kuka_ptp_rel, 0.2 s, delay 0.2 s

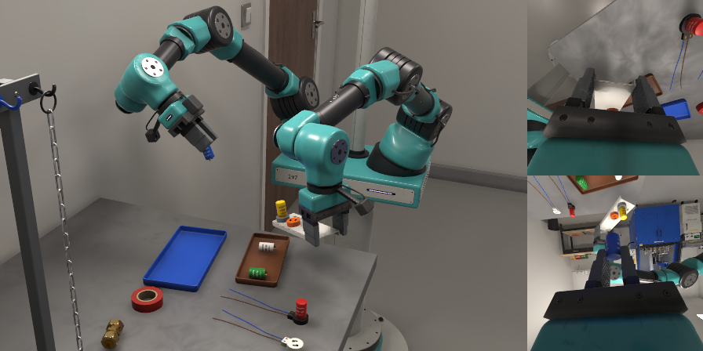R joints 7 45 63 -153 -79 71, 752 -179 1113, -4 74 -68, -100 -9 -4, 20. L joints -16 62 50 -23 79 -104, 799 112 974, -5 8 -100, 79 -61 -9, 60. Camera 1857 362 1574, -86 -32 -40, -35 94 2

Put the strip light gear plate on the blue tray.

R: PTP_REL {A1 -1.15, A2 0.11, A3 0.85, A4 0.26, A5 1.36, A6 0.52}
R: GRIP(0.0)
L: PTP_REL {A1 -1.93, A2 -2.78, A3 5.90, A4 -2.60, A5 -2.16, A6 15.43}
L: GRIP(49.6)
